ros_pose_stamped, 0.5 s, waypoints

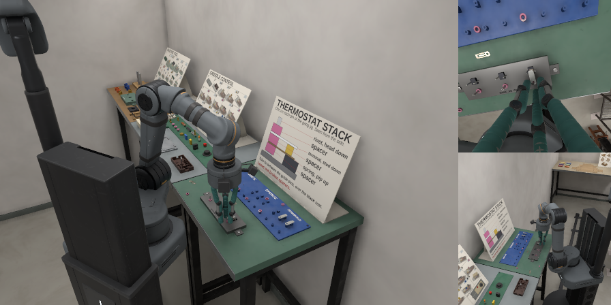R 199 -200 35, 0 0 -100, -3 -100 0, 19. Base. Camera -506 -617 713, 76 43 -48, 49 -87 -1
pose: {position: {x: 0.1989, y: -0.2004, z: 0.0349}, orientation: {x: 1.000, y: -0.015, z: 0.001, w: 0.001}}
gripper: {position: 0.0188}
base: {forward: 0.0000, left: 0.0000, turn_left: 0.000}

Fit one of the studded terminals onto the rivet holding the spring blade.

pose: {position: {x: 0.2190, y: -0.2080, z: 0.0534}, orientation: {x: 1.000, y: -0.016, z: 0.000, w: 0.000}}
gripper: {position: 0.0189}
